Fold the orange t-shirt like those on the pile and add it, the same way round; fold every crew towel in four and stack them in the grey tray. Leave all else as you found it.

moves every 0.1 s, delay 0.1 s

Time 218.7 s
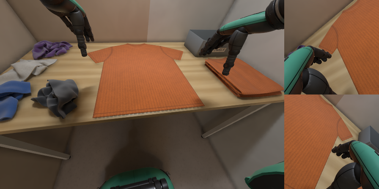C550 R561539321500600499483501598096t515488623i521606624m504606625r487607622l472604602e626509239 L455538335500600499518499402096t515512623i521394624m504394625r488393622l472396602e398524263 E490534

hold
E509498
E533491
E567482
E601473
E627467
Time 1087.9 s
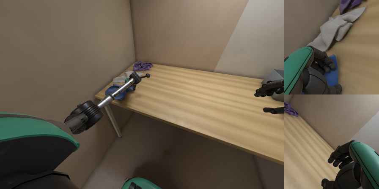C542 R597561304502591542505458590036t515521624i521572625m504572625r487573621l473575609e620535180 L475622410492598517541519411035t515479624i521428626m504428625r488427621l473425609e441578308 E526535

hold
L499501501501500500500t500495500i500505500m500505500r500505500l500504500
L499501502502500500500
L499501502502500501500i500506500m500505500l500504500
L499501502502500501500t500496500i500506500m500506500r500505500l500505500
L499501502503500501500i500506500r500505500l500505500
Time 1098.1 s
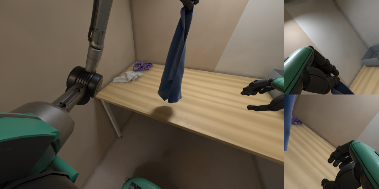C542 R589563308486588545511457589036t515521624i521572625m504572625r487573621l473575609e622537185 L538498347561577521428564474000t518463624i522447626m503453625r489457619l472451609e447547322 E526535

R480504509503500517500e502512510 Le497498500
R479502509502500518500e501514510
R480502508502500520500e500517508
R482502507503501521500e499519506
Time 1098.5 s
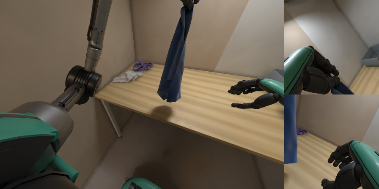C542 R581564312468582547519457588036t515521624i521572625m504572625r487573621l473575609e622541188 L538498347561577521428564474000t518463624i522447626m503453625r489457619l472451609e446547322 E526535

R486502506503501522500e497521505
R489501505502502523500e496522502
R493500504502503523500e495523500
R496501503502504523500e494523497
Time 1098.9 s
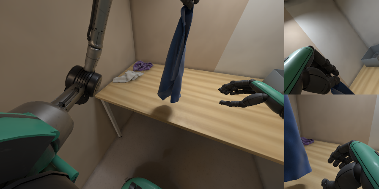C542 R573564315443565550534463586036t515521624i521572625m504572625r487573621l473575609e621550190 L538498347561577521428564474000t518463624i522447626m503453625r489457619l472451609e446547322 E526535

R501502502502504522500e493523495
R505501500501505522500
R508503499501506521500e491521491
R511503498501506519500e490520489
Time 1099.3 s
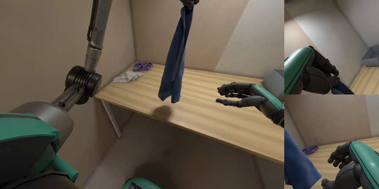C542 R572564316430546555548473584036t515521624i521572625m504572625r487573621l473575609e619558188 L538498347561577521428564474000t518463624i522447626m503453625r489457619l472451609e446547322 E526535

R513504496501506517500e490518487
R515504495501506516500e490515488
R515505495501505514500
R514505495500505512500
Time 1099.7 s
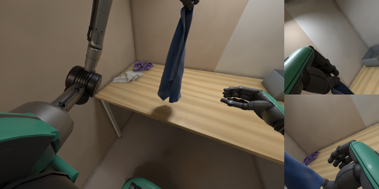C542 R576565315425526561560487579036t515521624i521572625m504572625r487573621l473575609e615565184 L538498347561577521428564474000t518463624i522447626m503453625r489457619l472451609e446547322 E526535

R512505496500505510500
R510504496500504508500
R508503497501503506500
R505502497
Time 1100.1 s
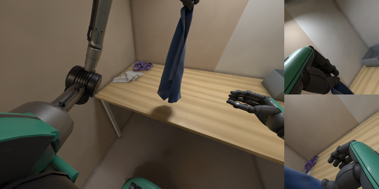C542 R582566313427513567567498574036t515521624i521572625m504572625r487573621l473575609e612569180 L538498347561577521428564474000t518463624i522447626m503453625r489457619l472451609e446547322 E526535

R502501499500501502500
hold
R500499500
hold
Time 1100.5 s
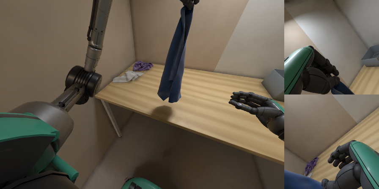C542 R584567313428510568569500573036t515521624i521572625m504572625r487573621l473575609e611570179 L538498347561577521428564474000t518463624i522447626m503453625r489457619l472451609e446547322 E526535

hold
hold
E491496
E468486
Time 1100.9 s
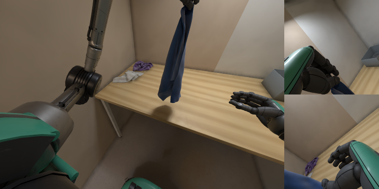C542 R584567313428510568569500573036t515521624i521572625m504572625r487573621l473575609e611570179 L538498347561577521428564474000t518463624i522447626m503453625r489457619l472451609e446547322 E526535

E437472
E413462
E408459
E427468
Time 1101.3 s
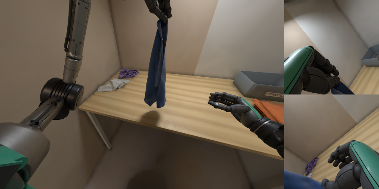C537 R566568326416510553553500585036t515521624i521572625m504572625r487573621l473575609e618572200 L514499351555577533434564461000t518463624i522447626m503453625r489457619l472451609e429548309 E515531

hold
hold
hold
hold
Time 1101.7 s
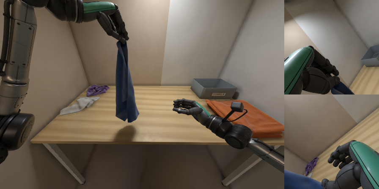C531 R540571338406510531531500595036t515521624i521572625m504572625r487573621l473575609e621574228 L484502350546577545446564446000t518463624i522447626m503453625r489457619l472451609e412551288 E500524

hold
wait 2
Rt500502500r500499500l500499500 L500500500500499500500
R498499499t500508499i500497500m500499500 L501499500500497500500
R497498499500501500500t500502500i500499500m501500500 L501499500500495500500
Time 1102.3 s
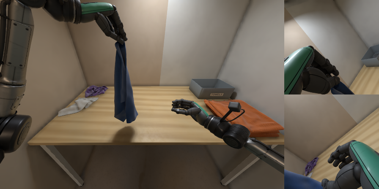C531 R539571339405510530531500595036t515521624i521572625m504572625r487573621l473575609e621574229 L483502349545577546446564445000t518463624i522447626m503453625r489457619l472451609e411551287 E500524

R495497500500502500500t500507499i500496500m500498500 L501499501500493500500
R494497500500502500500t500497500i500501500m500499500 L502499502499491501500
R492496499500503500500 L502499502498489501500
R491495499500503500500m500501500 L503499503498486500500
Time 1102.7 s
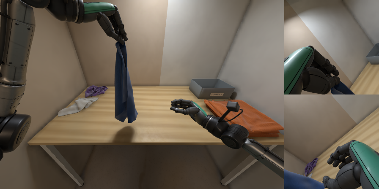C531 R537570339406510532533500595028t515527624i521569625m504571625r487572621l473574609e618580229 L483502350541577549452564440000t518463624i522447626m503452625r489457619l472451609e411550288 E500524

R490494499501504500500 L503499503498483500500
R489494499501504500500 L504498503499482500500
R489494499500504501500 L504498503499482501500
R488494499500504501500 L504498504498482501500
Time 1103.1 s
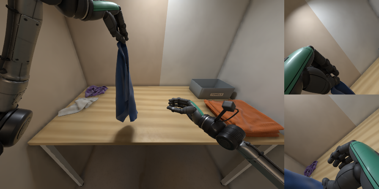C531 R533568338408510537537499593034t515523624i521571625m504572625r487572621l473574609e610590228 L484502352529579555466562429000t518463624i522447626m503452625r489457619l472451609e413546289 E500524

R488493499500504500500 L504499504498482500500
R489494500500504500500 L504499504498482500500
R488494500500504501500 L504499504498482500500
R488494499500505501500 L504498504498482501500
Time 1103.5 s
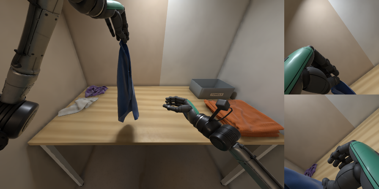C531 R529565338410509542543500590034t515523624i521572625m504572625r487572621l473574609e601598230 L485501354514580558485560421000t517463624i522447626m503452625r489457619l472451609e418540292 E500524

R488494499500505500500 L504499505498482501500
R489493499501504500500 L504499505498482501500
R488494499501504501500 L504499505498482500500
R489494499500504501500 L505499504498482500500
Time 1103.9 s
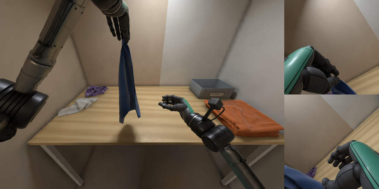C531 R525563338412509548548500588034t515523624i521572625m504572625r487572621l473574609e591604231 L486501356501582558503557418000t517463624i522447626m503452625r489457619l472451609e426533294 E500524

R488494499500504500500 L505499504498483500500e523481502
R489493500500504500500 L504498504498483501500e518477499
R488494500500504500500 L503498505498483501500e516475497
R490494499500504501500 L503499504499484500500e517476497
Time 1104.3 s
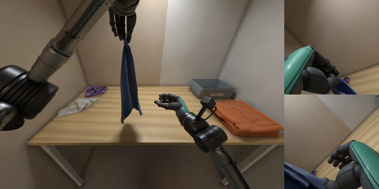C531 R519560338416508553553500585034t515523624i521572625m504572625r487572621l473574609e582608233 L487501358485584553526555420000t517463624i522447626m503452625r489457619l472451609e435526295 E500524

R491495499500503501500e487503503 L503499503499486500500e515479496
R493496499500502500500e491501503 L502499503499489500500
R494496499501502500500e492501502 L502498502499492500500
Re493502501 L501500501499495500500e508492498
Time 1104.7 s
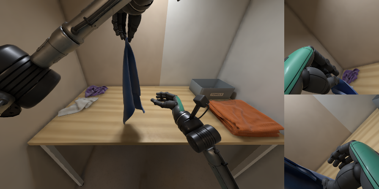C531 R516558338418507557557500582034t515523624i521572625m504572625r487572621l473574609e576610235 L487500359475584547541554426000t517463624i522447626m503452625r489457619l472451609e441517293 E500524

R497498500 L501499501500497500500
L499499501500498500500
L500500500
hold
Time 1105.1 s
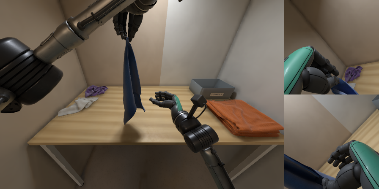C531 R515557338419507558558500581034t515523624i521572625m504572625r487572621l473574609e574610235 L488500360472585545545553428000t517463624i522447626m503452625r489457619l472451609e444515293 E500524

hold
hold
hold
R500500500
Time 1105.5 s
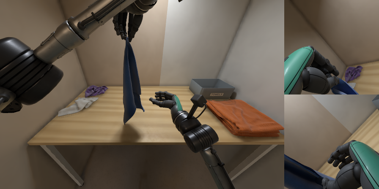C531 R515557338419507558558500581034t515523624i521572625m504572625r487572621l473574609e574610235 L488500360472585545546553428000t517463624i522447626m503452625r489457619l472451609e444515293 E500524

hold
hold
hold
hold
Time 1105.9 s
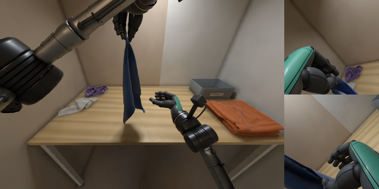C531 R515557338419507558558500581034t515523624i521572625m504572625r487572621l473574609e574610235 L488500360472585545546553428000t517463624i522447626m503452625r489457619l472451609e444515293 E500524

hold
hold
hold
hold
hold
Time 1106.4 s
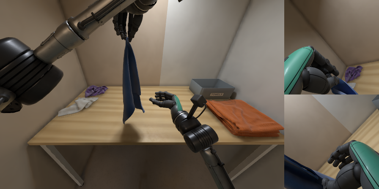C531 R515557338419507558558500581034t515523624i521572625m504572625r487572621l473574609e574610235 L488500360472585545546553428000t517463624i522447626m503452625r489457619l472451609e444515293 E500524

hold
hold
hold
hold
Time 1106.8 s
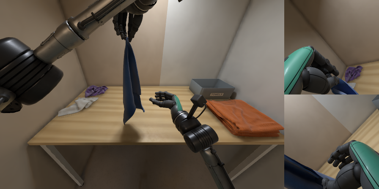C531 R515557338419507558558500581034t515523624i521572625m504572625r487572621l473574609e574610235 L488500360472585545546553428000t517463624i522447626m503452625r489457619l472451609e444515293 E500524

hold
R499499500500501500500i500499500m500499500r500499500l500498500
R497499501t500503500r500496500l500496500
R494499503500502500500t501516496i500492498m500496499
